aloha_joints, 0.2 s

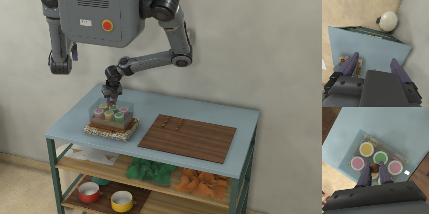R joints 35 9 -103 92 -29 -62 -87, 225 106 160, 26 23 -94, 67 -74 0, 25. L joints -2 3 22 105 14 -105 57, 386 416 277, 1 -1 -100, 100 3 1, 94. Torso joints 772. Base. Camera -1598 -791 1288, 82 28 -50, 32 -95 0
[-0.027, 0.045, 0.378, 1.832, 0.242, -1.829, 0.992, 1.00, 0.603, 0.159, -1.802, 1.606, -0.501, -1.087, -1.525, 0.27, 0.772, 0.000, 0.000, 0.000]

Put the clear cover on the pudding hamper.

[-0.026, 0.044, 0.378, 1.832, 0.242, -1.829, 0.992, 1.00, 0.604, 0.157, -1.815, 1.591, -0.476, -1.075, -1.536, 0.15, 0.772, 0.000, 0.000, 0.000]
